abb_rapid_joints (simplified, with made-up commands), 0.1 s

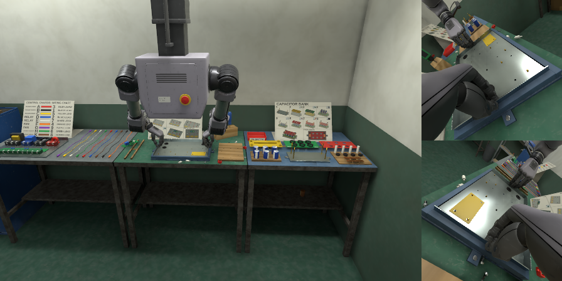R joints 26 -9 64 27 -88 -87, 515 -99 823, 0 -4 -100, 0 100 -4, 0, tips 15 41 123, 21 52 124, 5 52 125, -11 52 122, -28 49 110. L joints 28 9 61 43 -93 -94, 514 257 824, 0 3 -100, 0 100 3, 0, tips 14 -41 123, 21 -52 125, 5 -52 125, -11 -52 122, -28 -49 110. Torso joints 552. Base. Camera -1154 -229 1599, 91 6 -40, 6 -100 -1
T_ROB_R: MoveAbsJ [26.3,-8.9,64.3,26.9,-88.5,-86.5], v10, fine, tool0;
T_ROB_R: g_MoveTo 0.0;
T_ROB_R: Set_thumb [14.5,41.0,122.8];
T_ROB_R: Set_index [20.8,51.6,124.4];
T_ROB_R: Set_middle [5.0,52.0,124.9];
T_ROB_R: Set_ring [-11.2,51.9,121.6];
T_ROB_R: Set_little [-28.5,48.9,109.5];
T_ROB_L: MoveAbsJ [28.1,9.1,61.4,42.9,-92.7,-93.6], v10, fine, tool0;
T_ROB_L: g_MoveTo 0.0;
T_ROB_L: Set_thumb [14.3,-41.3,123.2];
T_ROB_L: Set_index [20.8,-51.7,125.4];
T_ROB_L: Set_middle [5.0,-52.4,125.1];
T_ROB_L: Set_ring [-11.2,-52.2,122.4];
T_ROB_L: Set_little [-28.4,-48.6,109.6];
Set_torso [552.4];
Set_base [0.0,0.0,0.0];

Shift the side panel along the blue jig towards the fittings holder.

T_ROB_R: MoveAbsJ [26.5,-9.0,65.3,26.8,-89.6,-85.9], v40, fine, tool0;
T_ROB_R: Set_thumb [21.5,78.2,100.7];
T_ROB_R: Set_index [18.8,31.4,113.1];
T_ROB_R: Set_middle [5.0,39.9,118.1];
T_ROB_R: Set_ring [-10.2,45.6,118.7];
T_ROB_R: Set_little [-28.2,49.6,109.5];
T_ROB_L: MoveAbsJ [28.1,9.3,63.0,43.2,-93.8,-92.7], v80, fine, tool0;
T_ROB_L: Set_thumb [21.7,-79.4,99.6];
T_ROB_L: Set_index [18.9,-28.3,112.2];
T_ROB_L: Set_middle [5.0,-39.8,118.3];
T_ROB_L: Set_ring [-10.2,-43.0,118.1];
T_ROB_L: Set_little [-28.6,-48.5,109.6];
Set_base [0.0,0.1,0.0];
